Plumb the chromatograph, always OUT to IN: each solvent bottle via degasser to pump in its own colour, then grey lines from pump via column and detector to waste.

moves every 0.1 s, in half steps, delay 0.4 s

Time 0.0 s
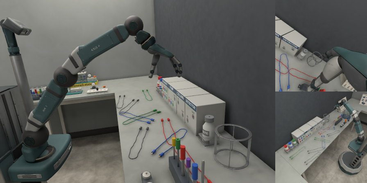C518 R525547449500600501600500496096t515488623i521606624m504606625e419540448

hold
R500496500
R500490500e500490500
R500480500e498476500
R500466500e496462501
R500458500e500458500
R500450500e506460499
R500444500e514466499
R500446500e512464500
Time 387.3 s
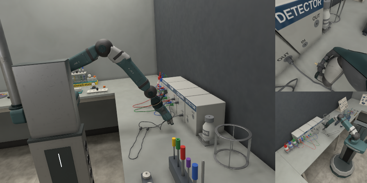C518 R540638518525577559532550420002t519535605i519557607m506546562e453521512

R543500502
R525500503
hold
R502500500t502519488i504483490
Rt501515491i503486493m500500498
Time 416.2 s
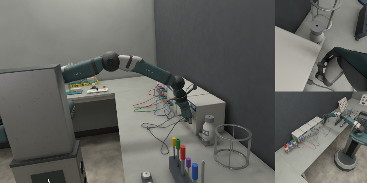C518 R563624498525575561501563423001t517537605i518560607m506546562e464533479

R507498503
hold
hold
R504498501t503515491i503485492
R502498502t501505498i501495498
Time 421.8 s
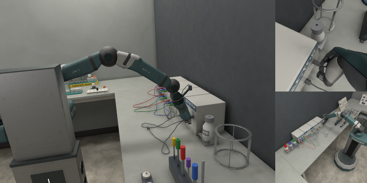C518 R561625498529572563513562423000t516539604i519553607m507543565e462526479

Ri500499500
R495494493500502500500
R487484484m500501501
R477474478500502500500
R470468479500504500500
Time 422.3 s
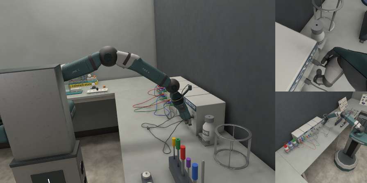C518 R561625498529572563513562423012t517528607i517566608m506543574e462526479

R458464483
R444462486
R445466490
R458474494
R475486497
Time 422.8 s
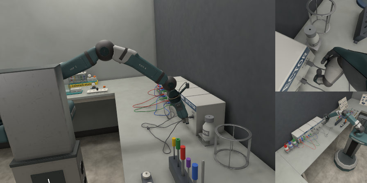C518 R554619493531572562511562422012t517528607i517566608m506544575e458516477

R489494498
hold
hold
R498502502t500499500i500501500
R493506503498492498500t500498500i500502500
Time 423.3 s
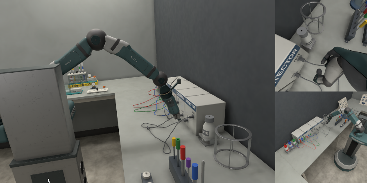C518 R545613491531572562511562422012t517528607i517566608m506544575e452505476

R485512507495484495500
R478516510493474493500m500499499
R470522514490468492500
R468524514488464490500
R468524514488464490500
R468522516488466490500
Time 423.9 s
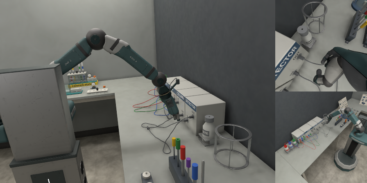C518 R543615492527573562519560422014t517527607i517568608m506544575e451505476

R468522516488466490500
R468522516486466490500
R468524516486466490500
R468524516486466490500
R468522516486466490500
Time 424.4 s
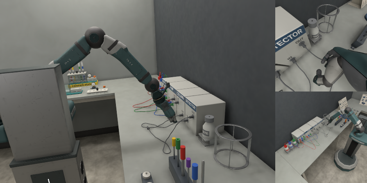C518 R534621496514578561547549427014t517527607i517568608m506543574e450503477

R469522518486466490500
R469522518486466490500
R466524517486466490500
R468522516486466488500
R469522518486466488500
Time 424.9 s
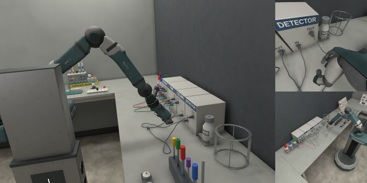C518 R526627499503585553572535440014t517527607i517568608m506543574e449503480

R469522518484468491500
R467522518484468491500
R469522518484468489500
R467522518484466489500
R466522517484468489500
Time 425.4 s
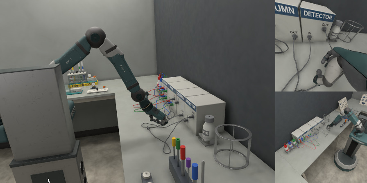C518 R517634503497591541590520462014t517527607i517568608m506543574e450504482

R468522516484468489500
R471520518486470488500
R476516515488476490500
R481512510493484493500
R491506506495492497500
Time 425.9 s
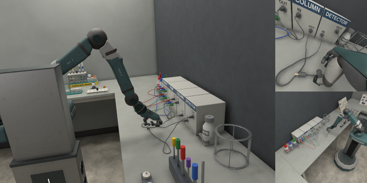C518 R509639506497597526599507488014t517527607i517568608m506543574e450506486

hold
hold
hold
R497506519500496500500
R495512538500492500500
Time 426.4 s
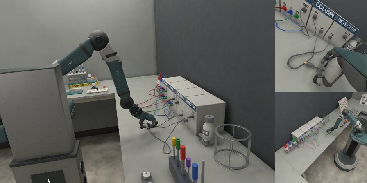C518 R504643509500599517600500504014t517527607i517568608m506543574e451507488

R496518542500492500500
R498520533500494500500
R497526519500496500500
R498526509
R498518502
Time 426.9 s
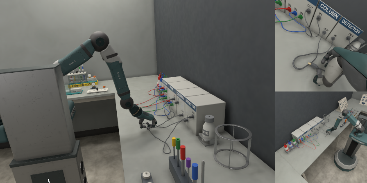C518 R504645514499598517600500508014t517527607i517568608m506543574e451509491

hold
Rt500505500i500495500
hold
Ri500495500
Ri501495500
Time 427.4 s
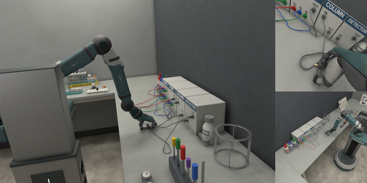C518 R503649517498598517600500510014t518527606i517568608m506543574e453513494

Ri501495500
Rt500499500i500500501
Rt500506497i501493496m500500499
Rt502516492i503485491m500500497
Rt503522488i505480486
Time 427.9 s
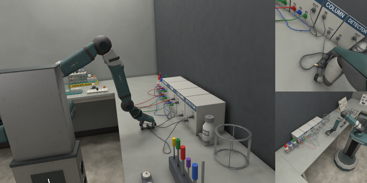C518 R503649517498598517600500510006t518531606i518561608m506543574e453513494

Ri504483489m500500497
Rt502519491i503484492m500500497
Rt501514494i502487495m500500497
Rt501510495i502490496m500500497
Rt501512493i501488493m500500497
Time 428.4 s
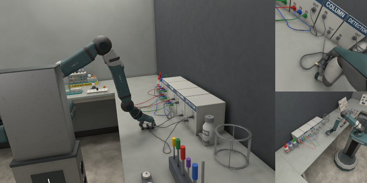C518 R503650517498598517600500510000t518535604i519557605m506543570e453514494

R500494500t502516491i502483490m500500497
R500474500t502519490i500482489m500500497
R501454504t503516492i498485492
R500442508500498500500t502512494i501488494m500501498
R497436519500496500500t502510495i502489495
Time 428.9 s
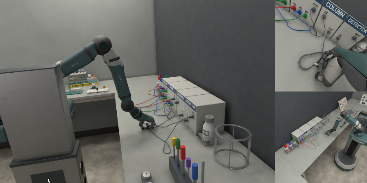C518 R503649517498598517600500510000t517535605i524557607m506543565e453513493

R494430532500492500500m500502499
R493430540500492500500i501489494
R493444536500492500500
R497462527
R499482514
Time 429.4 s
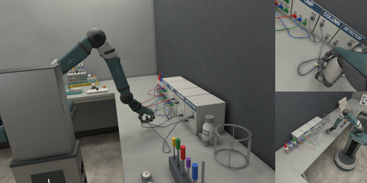C518 R503634520498598517599500513001t517535606i522557608m506544563e445502493

hold
R498500502500500500500
hold
R500500500
hold
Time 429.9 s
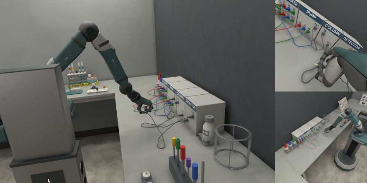C518 R502626526497598517599500516002t517534606i522557608m506545562e439496493

B496500500
B486500500
B473500500
Rt503511494 B461500499
B451500499
R500500500 B443500499
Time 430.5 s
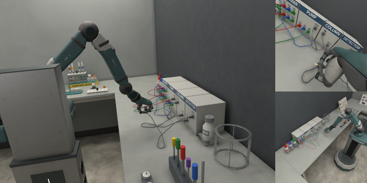C518 R502626525497598517599500516002t517534606i522557608m506545562e440496491

B437500499
B433500499
B432500499
B433500500
B436500500
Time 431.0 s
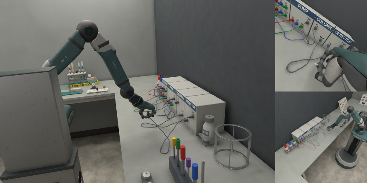C518 R506626502497598517599500516002t518534606i522557608m506545562e444496466

B441500500
B450500499
B460500499
B471500500
B483500500
